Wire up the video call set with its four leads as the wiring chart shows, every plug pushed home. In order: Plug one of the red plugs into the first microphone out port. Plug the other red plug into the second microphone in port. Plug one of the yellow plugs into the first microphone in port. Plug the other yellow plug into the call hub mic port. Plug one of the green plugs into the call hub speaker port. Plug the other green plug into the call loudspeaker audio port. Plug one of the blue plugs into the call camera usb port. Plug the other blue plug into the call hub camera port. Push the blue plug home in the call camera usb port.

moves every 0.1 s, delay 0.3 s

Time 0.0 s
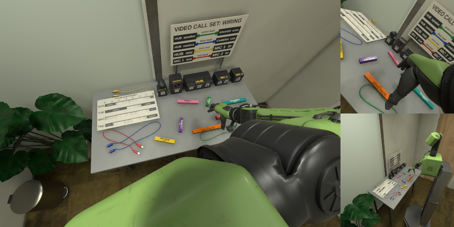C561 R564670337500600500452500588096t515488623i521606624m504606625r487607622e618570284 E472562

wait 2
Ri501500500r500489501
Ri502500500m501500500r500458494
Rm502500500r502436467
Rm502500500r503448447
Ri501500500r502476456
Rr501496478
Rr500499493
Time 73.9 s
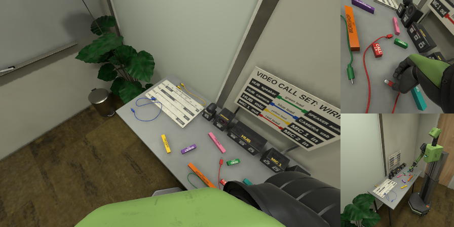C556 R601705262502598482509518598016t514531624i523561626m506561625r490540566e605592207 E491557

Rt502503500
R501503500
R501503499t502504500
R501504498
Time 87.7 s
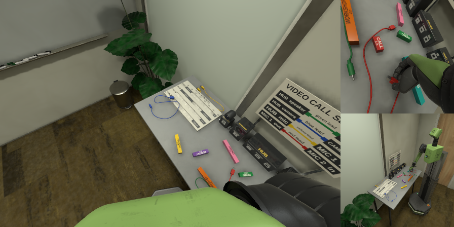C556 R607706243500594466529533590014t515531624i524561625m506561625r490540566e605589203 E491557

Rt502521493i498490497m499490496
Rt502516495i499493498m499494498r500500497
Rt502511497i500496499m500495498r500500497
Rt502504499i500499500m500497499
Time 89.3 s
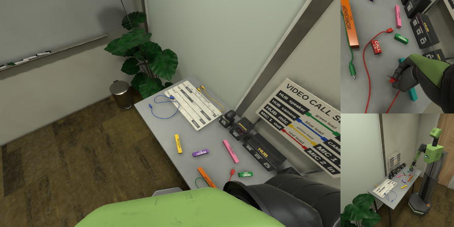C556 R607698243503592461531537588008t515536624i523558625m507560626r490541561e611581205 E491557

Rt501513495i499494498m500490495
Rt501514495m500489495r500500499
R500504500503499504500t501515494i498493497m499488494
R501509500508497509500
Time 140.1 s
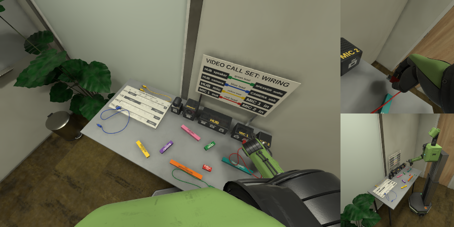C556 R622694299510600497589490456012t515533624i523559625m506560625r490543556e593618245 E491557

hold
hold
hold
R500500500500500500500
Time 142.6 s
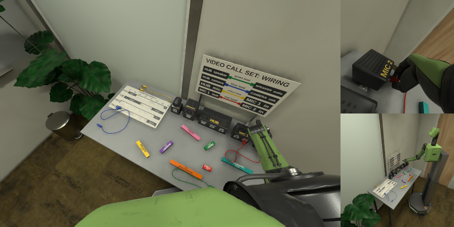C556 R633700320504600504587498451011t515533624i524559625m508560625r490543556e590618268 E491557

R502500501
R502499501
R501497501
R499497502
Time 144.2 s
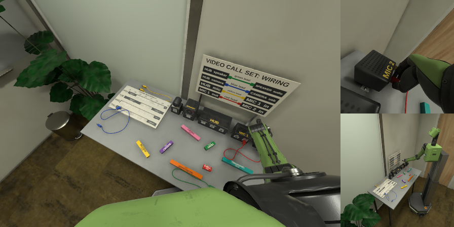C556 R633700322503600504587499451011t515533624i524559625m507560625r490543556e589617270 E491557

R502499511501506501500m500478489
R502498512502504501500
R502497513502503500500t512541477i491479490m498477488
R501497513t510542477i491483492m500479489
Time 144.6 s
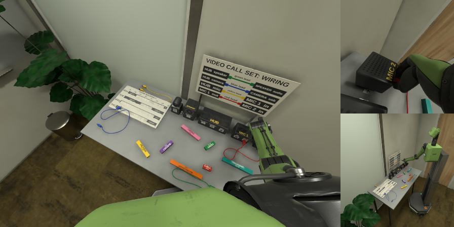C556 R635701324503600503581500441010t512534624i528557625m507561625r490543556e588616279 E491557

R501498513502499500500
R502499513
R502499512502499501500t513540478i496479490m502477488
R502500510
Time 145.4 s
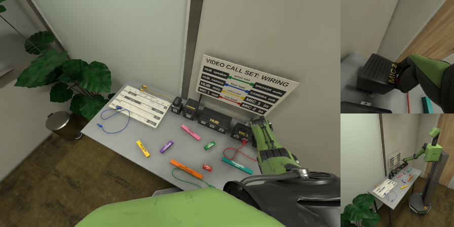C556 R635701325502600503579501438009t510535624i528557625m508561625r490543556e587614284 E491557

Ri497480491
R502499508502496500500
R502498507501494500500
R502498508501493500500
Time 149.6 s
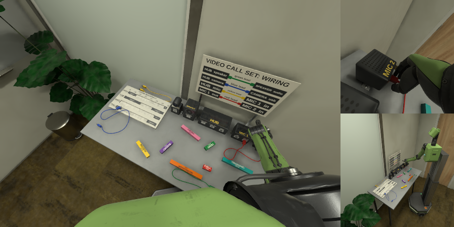C556 R633701321503600506589500455023t515528625i523566626m506566625r490540565e590618267 E491557

hold
Rt500505500i500494500m500496500
Rm500495500
Rt500506500i500493500m500495500
Rt500505500i500498500m500495500
Rt500501500i500499499m500494500
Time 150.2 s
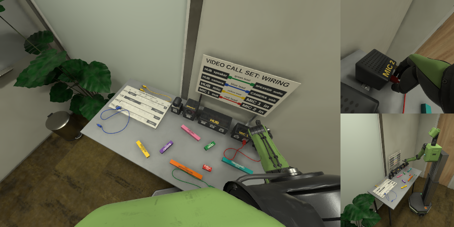C556 R633701321504600506589500454016t515531625i523562626m506563625r490540565e590618267 E491557

Rt501506498i500494498m500498499
Rt501514495i499490497m499495497r500501498
Rt501517494i499490497m499494496r500500497
hold
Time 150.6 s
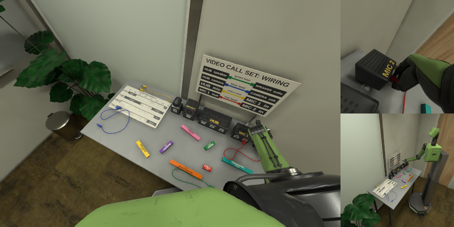C556 R633701321504600506589500454013t515532625i524561626m507560626r490540565e590618267 E491557

Rt502517494i498488496r500500497
Rt502519493i497487495m500494497r500500497
Rt502521492m500492496
Rr500501497
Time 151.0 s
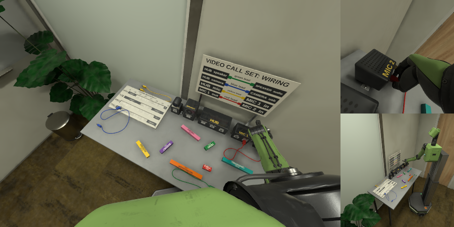C556 R633701321504600506589500454010t515535624i525561626m506558624r490540562e590618267 E491557

hold
Rr500501497
R499499502500502500500t504531486i497481493m499487494r500501498
R499499505500507500500t506540478i496476490m499483491
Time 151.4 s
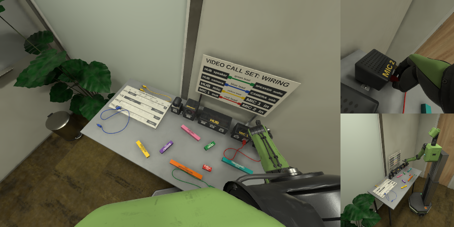C556 R633701321504600506589500454009t515535624i524561626m506558624r490541559e590618267 E491557

R499499507500509500500t506540477m499482490r500501499
R500499508500507500500t507540477i497475489r500501499
R501499509501504500500
R502498511502503501500
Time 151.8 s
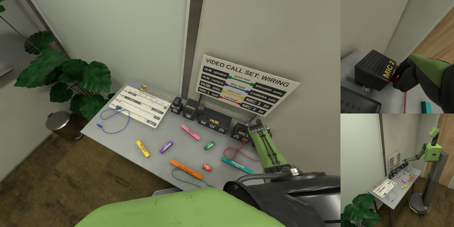C556 R633701322504600505585500447008t513536624i517561626m505558624r490542557e588617272 E491557

R503497512
R502497511
R502498511502500500500
R504498512
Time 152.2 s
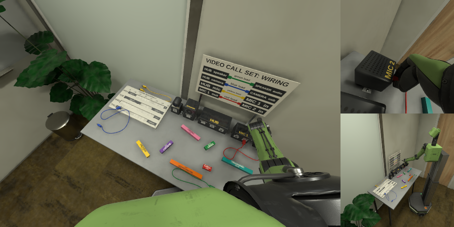C556 R633701324503600505582500442008t514537623i521561626m507559624r490543556e587617276 E491557

R504499513
hold
R504498513
R505498514
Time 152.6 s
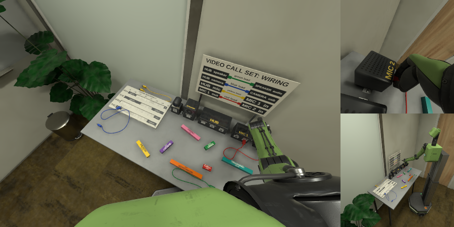C556 R634701324503600504581500441008t513537623i521561626m507559624r490543556e588616278 E491557

hold
R505498514503498500500
R505498513503497500500
R505497511502495499500
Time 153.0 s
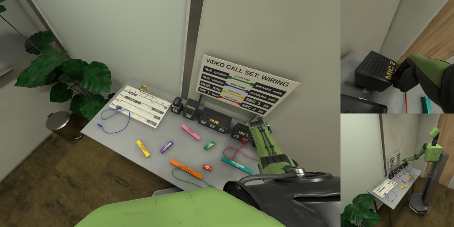C556 R634701324503600504581500441008t513537623i521561626m507559624r490543556e588616279 E491557

R504498508502494499500
R503498506502494499500
R502498505
hold
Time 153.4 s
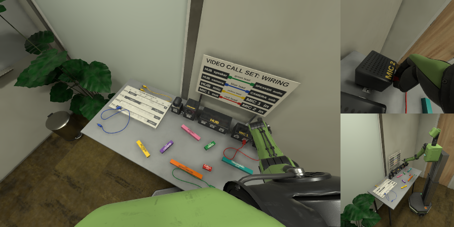C556 R634701323503600505583500445008t513537623i521561626m507559624r490543556e588617275 E491557

R503499506501498500500
hold
hold
R502499504t506536480i499476490m498483491r500500501
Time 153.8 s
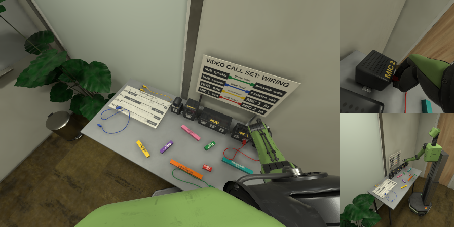C556 R633701323503600505585500447008t514537624i521561626m507558624r490543556e588617273 E491557

R502500502t503519492i500486495m499493496r500499504
R502500500t501498500i501501499m499504500r500498508
R501500500t500491501i502506499m500508501r500499507
R501500500500500500500t500490501i502506500m500510502r500499505
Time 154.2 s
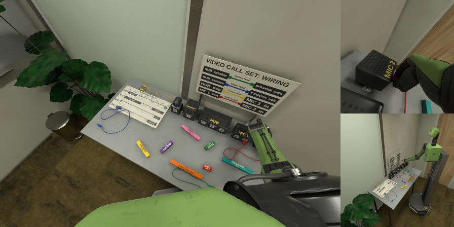C556 R633701322503600505585500448009t515536624i521561626m507558624r490543557e589617272 E491557

R501499499t500490501i502505500m500509502r500499503
R499495497500500499500t500496500i501501500m499503500
R497489495500500498500t501500500m500499500
R494481490499500496500t500502500
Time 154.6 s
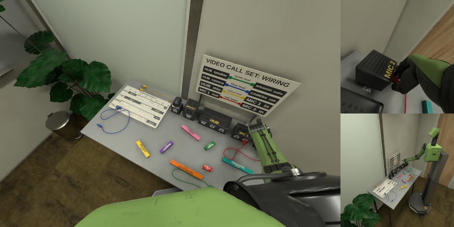C556 R633701322504600506585500448026t515527625i524567626m507568626r490541565e589617270 E491557

R491475485498499495500
R488476478499499495500
R486481473500499495500
R488489477500500497500
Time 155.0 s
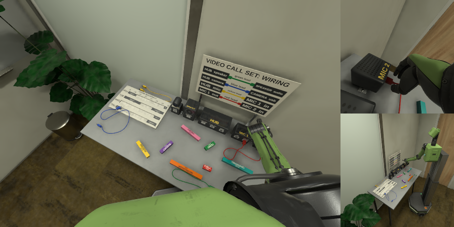C556 R631694318509599504586494449025t515527625i524567625m507567626r490540566e592617262 E491557

R493495487
R497498495499500500500
hold
hold
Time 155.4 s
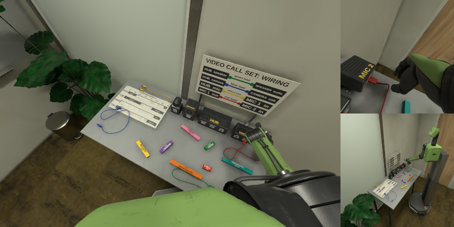C556 R627688309515599505585490449025t515527625i524567625m507567626r490540566e596616251 E491557

hold
hold
hold
hold
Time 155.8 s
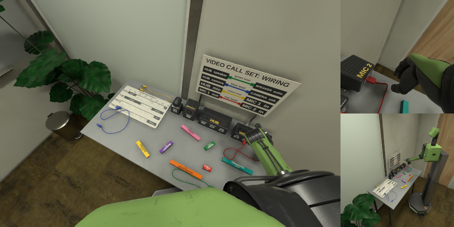C556 R627688308515599504586489449025t515527625i524567625m507567626r490540566e596616250 E491557

hold
R493484499498494499500t500502500i500497500m500497500
R487467499496487499500t501506499m499496499
R484462498496485499500t500502500m500498500
R483465497496485499500
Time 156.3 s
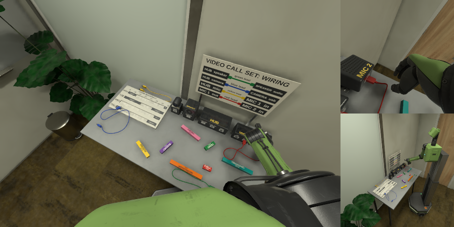C556 R626687308515599504586489450025t515527625i524567625m507567626r490540566e597616249 E491557

R483466498496484499500
R482467499497484499500
R482470498497484499500
R482471498497485499500
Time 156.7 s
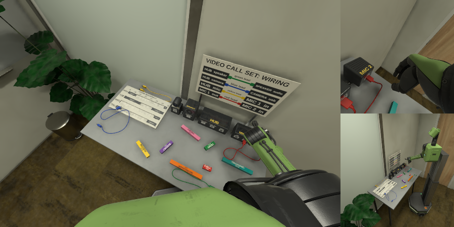C556 R620671308516599502595485472019t515530625i524564625m507564626r490540566e604610243 E491557

R482472498497485499500
R481473498497484499500
R482475498497485499500
R482476498497485499500
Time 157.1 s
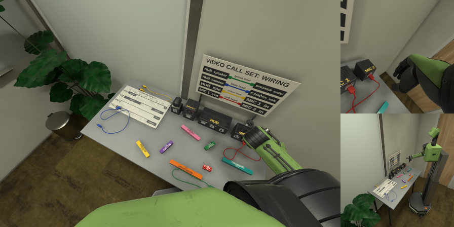C556 R612657307517599502598483495020t515530625i524564625m507564626r490540566e609603240 E491557

R483477498497485499500
R485480498497486499500
R491488499498491499500
R496496499
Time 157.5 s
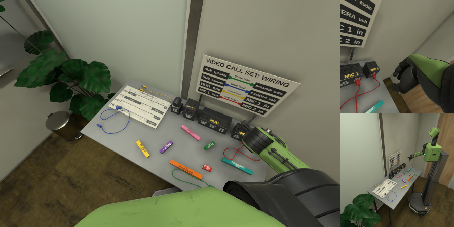C556 R604646305518598501596482519020t515530625i524564625m507564626r490540566e614597239 E491557

hold
hold
hold
hold
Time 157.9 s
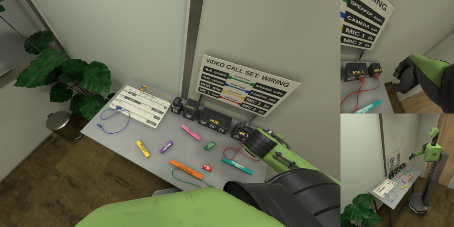C556 R601642305519598501594482530020t515530625i524564625m507564626r490540566e616595239 E491557

B500500502
B500500507
B500500515
B500500523
R499500501 B500500531
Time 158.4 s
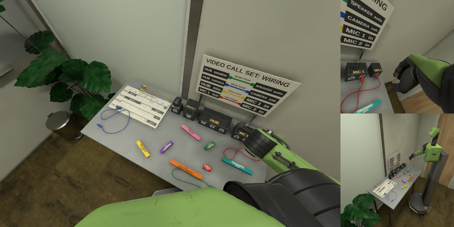C556 R601642305519598501594482530020t515530625i524564625m507564626r490540566e615595240 E491557

B500500538
B500500545
R499500501500499500500 B500500551
B500500558
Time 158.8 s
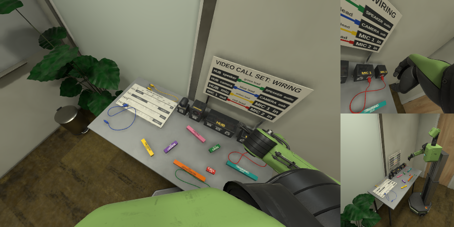C556 R601642305519598501594482530020t515530625i524564625m507564626r490540566e615595240 E491557

B500500563
B500500568
B500500572
B500500576
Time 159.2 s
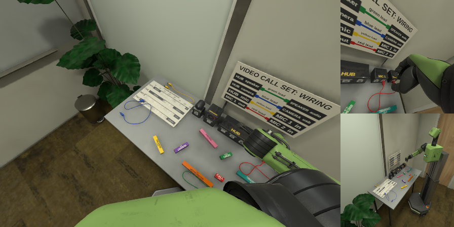C556 R601642305519598501593482531020t515530625i524564625m507564626r490540566e615595240 E491557

B500500578
B500500581
B500500583
B500500584
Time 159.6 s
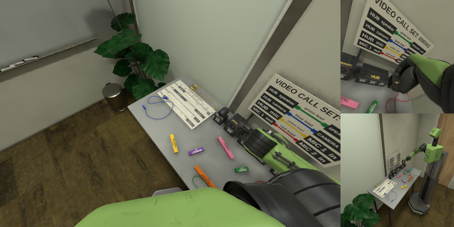C556 R601642305519598501593482531020t515530625i524564625m507564626r490540566e615595239 E491557

B500500584
B500500583
B500500581
B500500578
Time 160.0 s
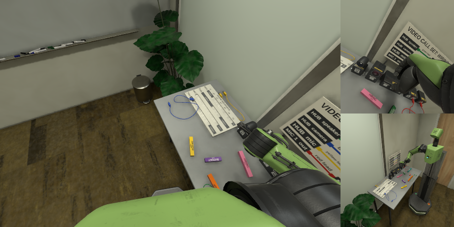C556 R601642305519598501593482531020t515530625i524564625m507564626r490540566e615595239 E491557

B500500575
B500500572
B500500568
B500500562
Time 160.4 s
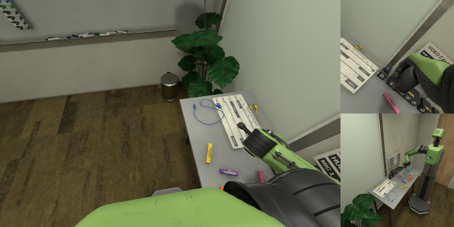C556 R601642305519598501593482531020t515530625i524564625m507564626r490540566e615595239 E491557

B500500556
B500500551
B500500544
B500500537
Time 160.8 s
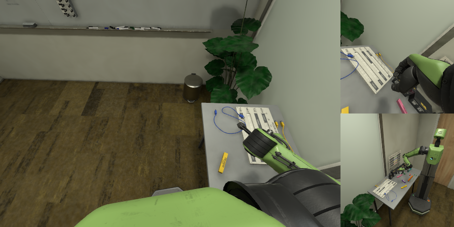C556 R601642305519598501593482531020t515530625i524564625m507564626r490540566e616595239 E491557

B500500530
R500500499 B500500522
B500500514
R501500499
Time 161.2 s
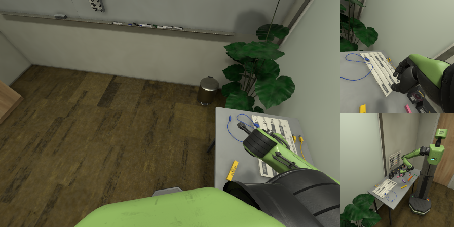C556 R601642305519598501593482531020t515530625i524564625m507564626r490540566e616595239 E491557

R500500499500501500500 B503500499
B510500491
R500500501 B519500483
B528499475
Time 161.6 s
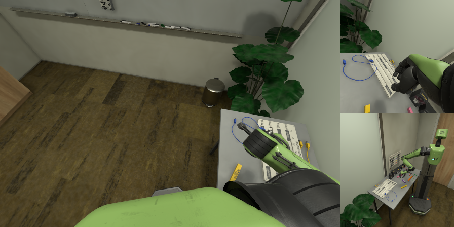C556 R601642305519598501594482530020t515530625i524564625m507564626r490540566e616595240 E491557

R500501503500500500500 B536499469
B543499464
B550498459
B556497452
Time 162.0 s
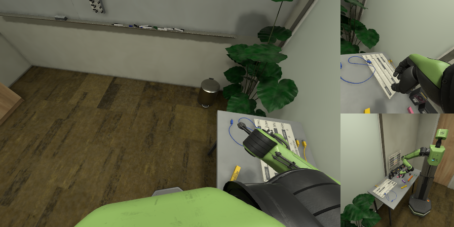C556 R601642305519598501594482530020t515530625i524564625m507564626r490540566e616595240 E491557

B561497449
B565497447
B567497444
B569496441
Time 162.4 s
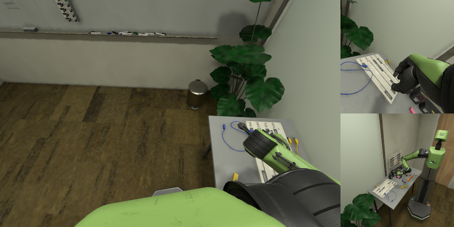C556 R601642305519598502594482530020t515530625i524564625m507564626r490540566e616594240 E491557

B570496441
R501500499 B570496442
B569496443
B566496445
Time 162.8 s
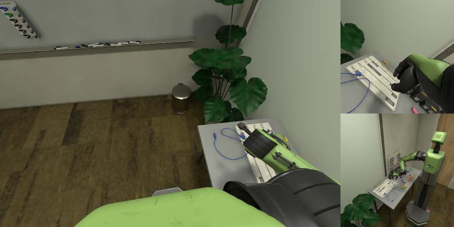C556 R601642305519598501594482530020t515530625i524564625m507564626r490540566e616595239 E491557

B563497448
B557497453
B552497457
B545498463
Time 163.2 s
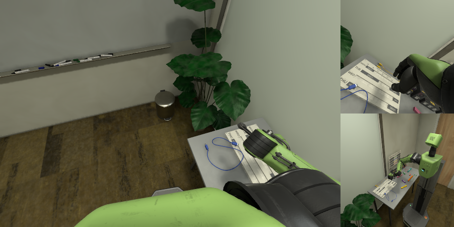C557 R601642304519598501594482530020t515530625i524564625m507564626r490540566e616594239 E491557

B539498469
B531499475
R500499499 B523499482
B514499489
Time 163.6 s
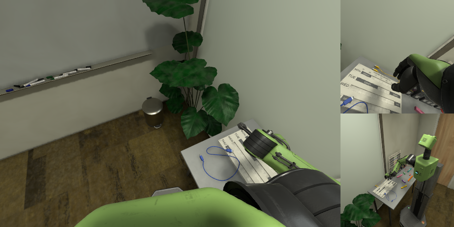C557 R601642304519598501594482530020t515530625i524564625m507564626r490540566e616594239 E491557

hold
R500499498
hold
hold
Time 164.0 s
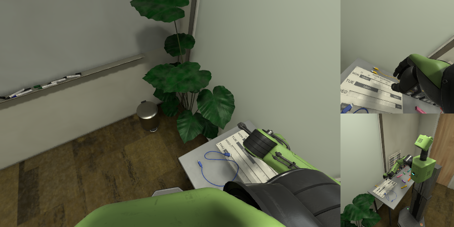C557 R601642304519598501594482530020t515530625i524564625m507564626r490540566e616595239 E491557

hold
hold
hold
hold
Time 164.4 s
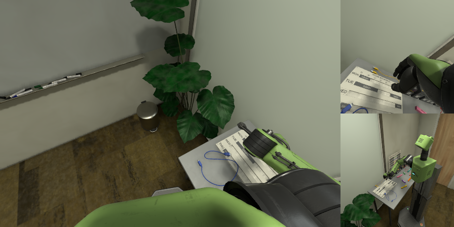C556 R601642305519598501594482530020t515530625i524564625m507564626r490540566e616595239 E491557

B500500500
R500503500e500504500
R500510500e500510500
R500516500e500517500
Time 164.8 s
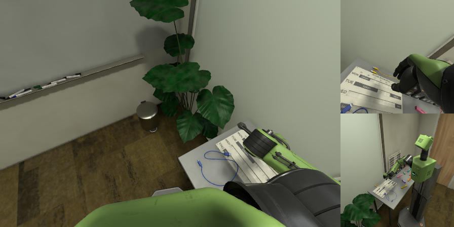C556 R601642305519598501594482530020t515530625i524564625m507564626r490540566e616595240 E491557

R499522500e499521499
R499526500e499523498
R499527500e499524498
R499524500e499523500
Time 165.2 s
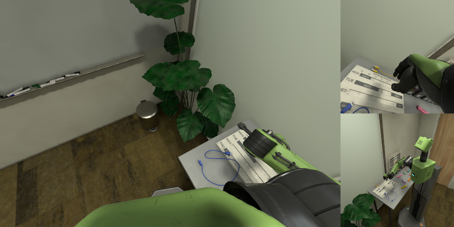C556 R601643305519598501594482530020t515530625i524564625m507564626r490540566e616595239 E491557

R499523500e500523500
R499523501e500522500
R499523500e499523500
R499523500e500523500
